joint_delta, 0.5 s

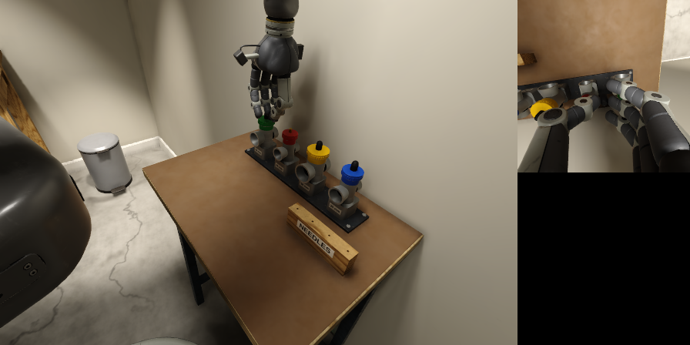R joints 8 41 15 97 -23 49 -64, 642 47 185, 3 5 -100, 47 88 6, 11, tips 0 -17 175, 30 13 177, 0 17 178, -30 14 177. Torso joints 886. Camera 118 -279 458, 65 45 -61, 58 -81 3

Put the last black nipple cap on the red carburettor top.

R546525498468497506446489t500502500i500499500m500495498r500500500
